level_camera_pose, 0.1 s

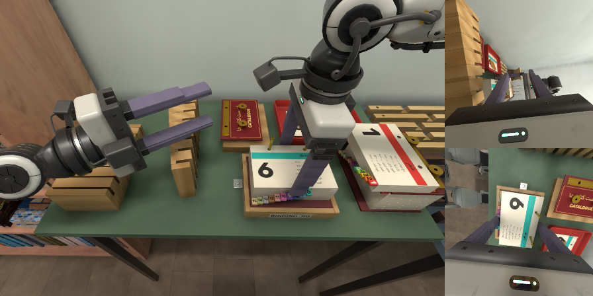R 136 334 243, 0 100 0, 2 0 100, 111. L -32 224 278, 87 0 49, 0 -100 0, 56. Base. Head 0 50. Camera 421, 0 77 64, 100 0 0
R534584311500600500502500600111 L492556320587500549500400500056 B500500500 E500500

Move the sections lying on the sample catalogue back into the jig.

R534580311500600500502500600108
